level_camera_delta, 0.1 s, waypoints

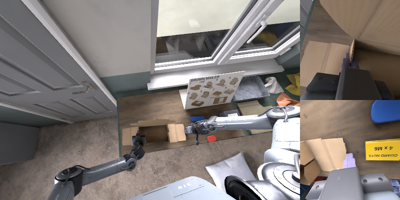R 290 936 90, -23 97 -2, 97 23 8, 0. L -83 931 85, -4 78 63, 100 -1 7, 7. Base. Head -17 69. Camera 964, 0 93 36, 100 0 0

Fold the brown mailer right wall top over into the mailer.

R493492499499500528501 L499508496500500500494 B500500500 E501499
